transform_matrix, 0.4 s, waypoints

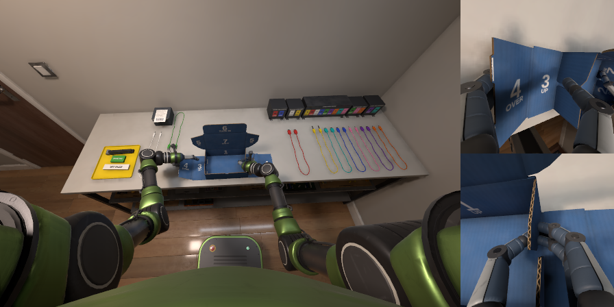R 596 -90 826, 71 12 -69, 11 -99 -6, 0, tips 0 -8 144, 12 8 147, -12 5 144. L 574 237 846, 29 -47 -83, 5 -86 50, 84, tips 0 51 146, 12 -51 147, -12 -50 147. Base. Head 0 58. Camera 102 1 1695, 53 0 -85, 0 -100 0
right matrix: 0.693 0.111 0.713 0.596 0.034 -0.992 0.122 -0.090 0.720 -0.061 -0.691 0.826; gripper: 0.000; thumb: 0.000 -0.008 0.144; index: 0.012 0.008 0.147; middle: -0.012 0.005 0.144
left matrix: 0.956 0.051 0.287 0.574 0.188 -0.862 -0.471 0.237 0.224 0.504 -0.834 0.846; gripper: 0.084; thumb: 0.000 0.051 0.146; index: 0.012 -0.051 0.147; middle: -0.012 -0.050 0.147
base: 0.000 0.000 0.000
head: 0.000 1.012

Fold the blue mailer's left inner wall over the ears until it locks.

right matrix: 0.672 0.114 0.732 0.594 0.031 -0.992 0.126 -0.089 0.740 -0.062 -0.670 0.822; thumb: 0.000 0.014 0.132; index: 0.012 -0.009 0.138; middle: -0.012 -0.010 0.138
left matrix: 0.953 0.042 0.300 0.577 0.236 -0.723 -0.650 0.214 0.189 0.690 -0.699 0.860; gripper: 0.088; thumb: 0.000 0.053 0.146; index: 0.012 -0.052 0.147; middle: -0.012 -0.052 0.147
head: 0.003 1.011
